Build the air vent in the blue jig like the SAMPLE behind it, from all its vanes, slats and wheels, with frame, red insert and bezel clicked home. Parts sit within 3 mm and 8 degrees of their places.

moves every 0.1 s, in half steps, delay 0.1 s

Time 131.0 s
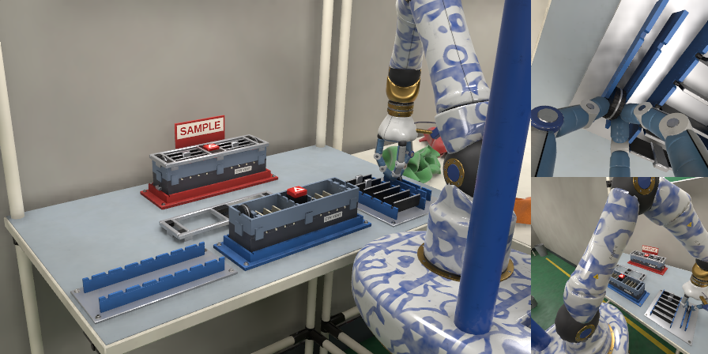C522 R577630587500600500420500440007t500481647i506505646m493504646e570518523

R500454498
R497448495
R485448483
R468452463
R451456444
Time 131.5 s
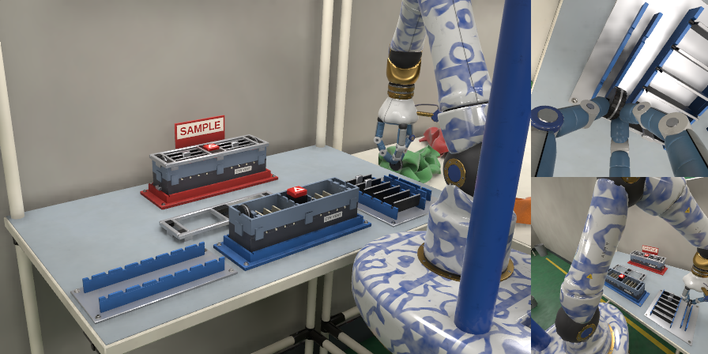C522 R574619583500600500420500440007t500481647i506505646m493504646e571512514

R439460429
R433466422
R431470420
R431474420
R431476420
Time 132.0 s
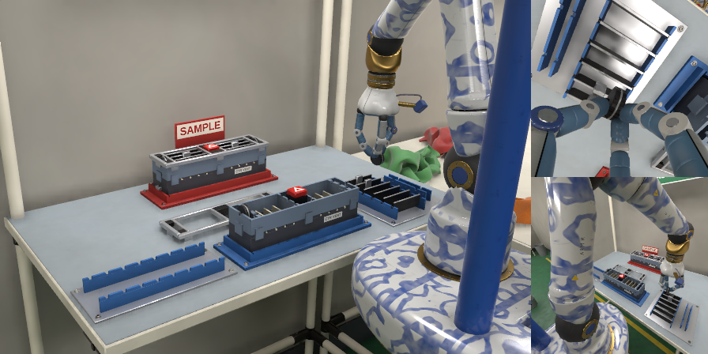C522 R557610564500600501420501440007t500481647i506505646m493504646e575505495

R430478418
R430482418
R437492427
R449504443
R466516461
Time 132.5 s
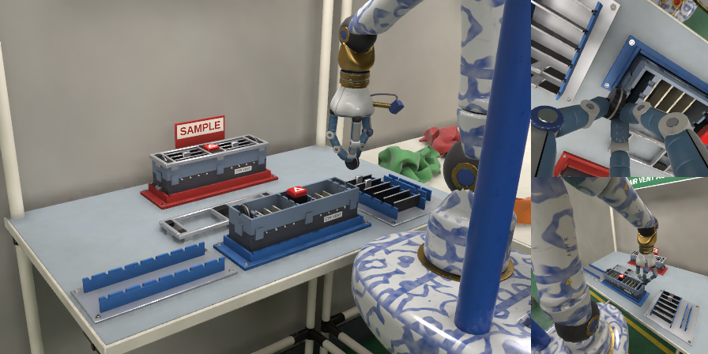C522 R540606544501600501420501440007t500481647i506505646m493504646e580502485

R483526480
R494526493
R498514499
R500504500
hold
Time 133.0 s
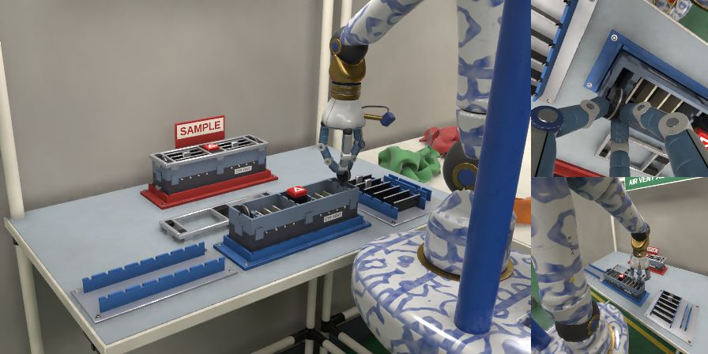C522 R538611542500600500420500440007t500481647i506505646m493504646e578503486

hold
R500510502499500502500
R502520501
R502522501499502502500
R502516501499502502500
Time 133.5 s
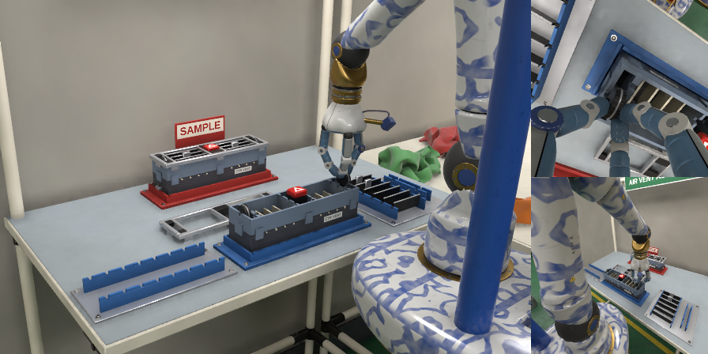C522 R538614542499600499420499440007t500481647i506505646m493504646e576503488

R502514501
R500512500
R500508500
R500502500
hold
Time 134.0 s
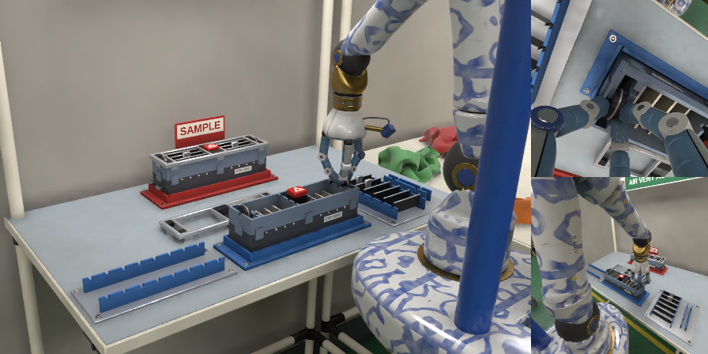C522 R538617542498600499420498441007t500481647i506505646m493504646e575503489

hold
Rt500503499i497498498m503498498
Rt500500501i499500500m501500500
Rt500499500i501500500m499500500
Rt500499500i502501500m498501500
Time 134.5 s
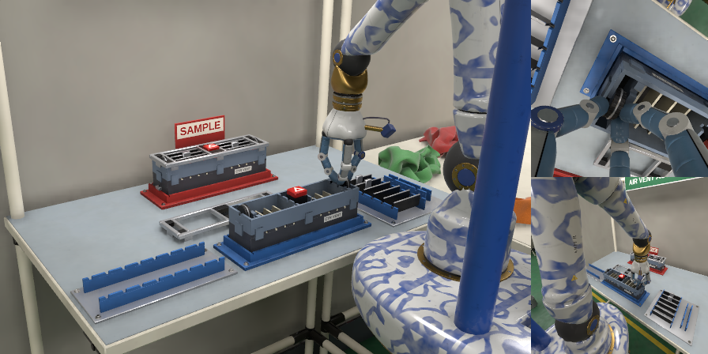C522 R538617542498600499420498441009t500479648i506505646m492505646e575503489

Rt500498499m498501500
Rt500497500i503501500m497502500
Rt500494499i509505500m491505500
Rt500497500i511505501m491505501
Rt500500499
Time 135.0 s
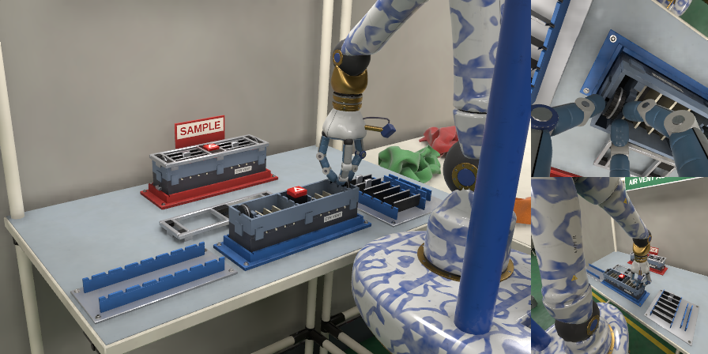C522 R538617542498600499420498441023t500474647i513509646m485509646e575503489

Rt500503500m496502501
R500490500t500504500m498501500
R500472500
R506460501500504500500
R516462504500512500500
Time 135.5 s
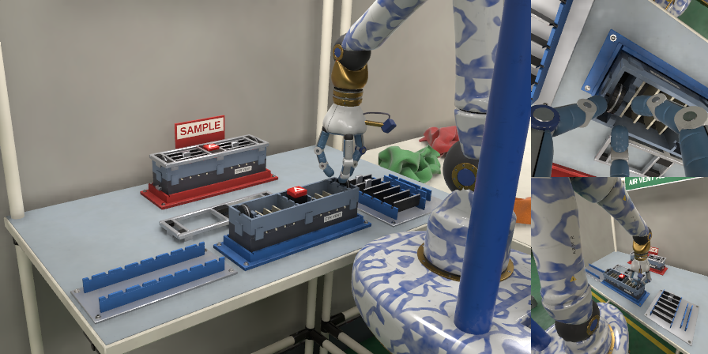C522 R539611542498600499418498442027t500478646i519511647m481511646e578503487

R527472508498520500500
R533482510498530500500
R538490511500538500500
R538496511500540498500
R538498511500538498500
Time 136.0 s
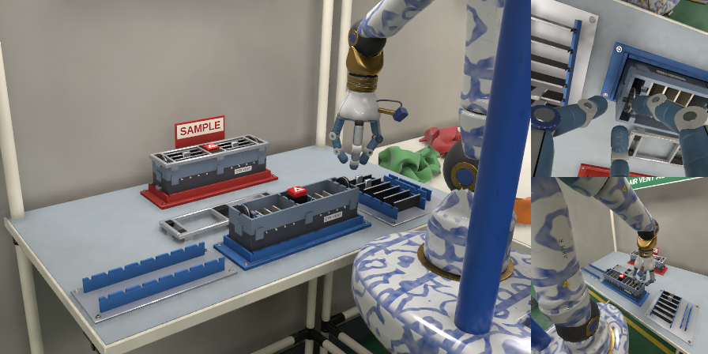C522 R547607545498600499406498466027t500478646i519511647m481511646e583502484

R538500511500538498500
R538500511500538500500
R538500511500538500500
R538502511500538498500
R538502511500538498500
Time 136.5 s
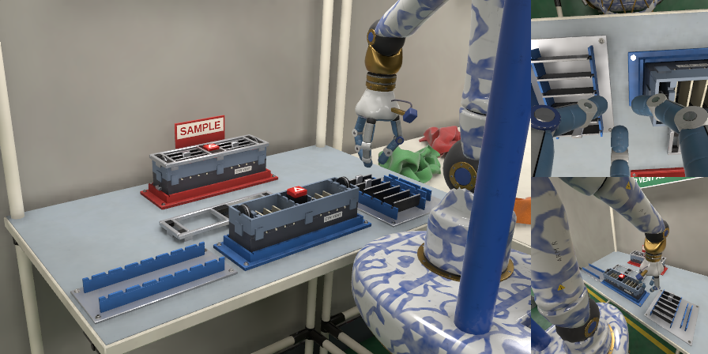C522 R557608548498600500400498500027t500478646i519511647m481511646e585502483

R538502511500540498500
R538502511500540498500
R536504512500538498500
R536506512500538500500
R536508512502538500500
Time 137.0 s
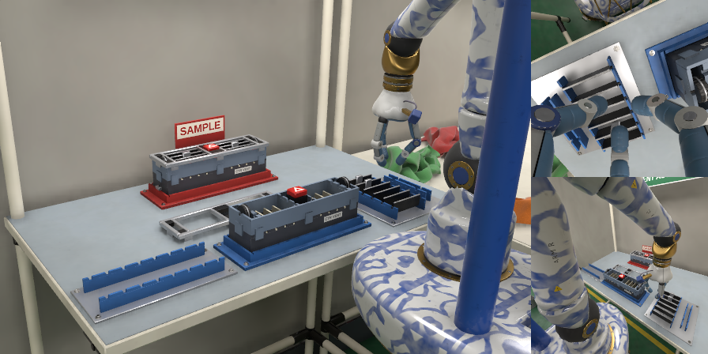C522 R568609551499600500408499538027t500478646i519511647m481511646e585502484

R535512510500538498500
R533516510500540498500
R531520511500540500500
R527524508500538500500
R520530505500538498500
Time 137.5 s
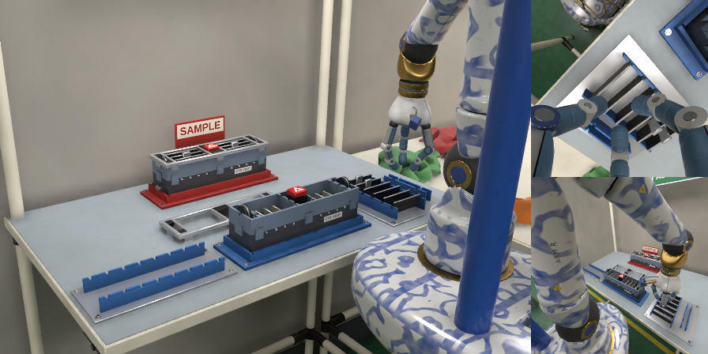C522 R575613553499600500424499565027t500478646i519511647m481511646e584502487

R511540503500534498500
R504546501500528500500
R502538500500518500500
hold
R500504498500502500500
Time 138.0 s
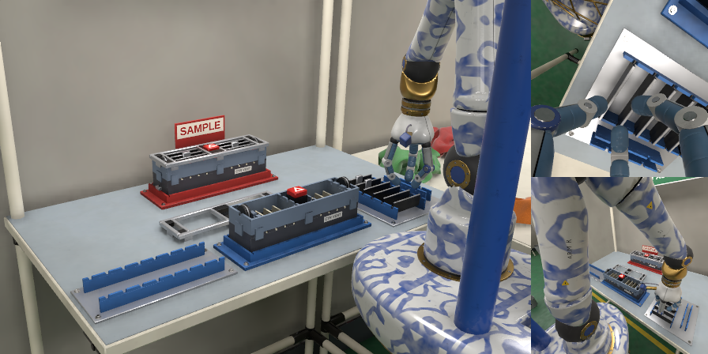C522 R577622554500600499440500580027t500478646i519511647m481511646e580504494

hold
hold
R503514503t500505500i495497499m504497500e484504512
R505530503
R503538503t500505500i495497500
